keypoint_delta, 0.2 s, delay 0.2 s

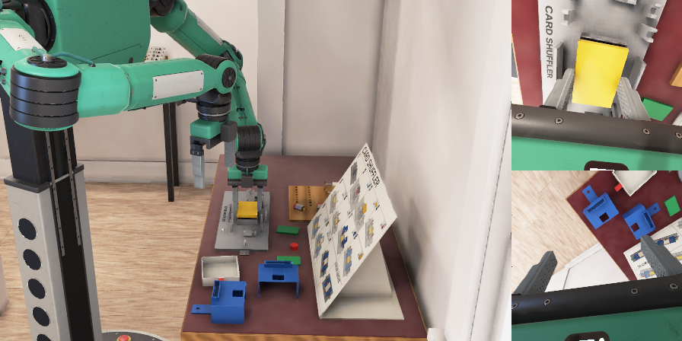R -83 550 1223, 0 100 0, 46 0 89, 110. L -20 853 1656, 0 100 0, 100 0 -3, 56. Base. Camera 902, 0 41 91, 100 0 0

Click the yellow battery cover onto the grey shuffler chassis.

R500500500 L500513500490500501509500500 B500500500
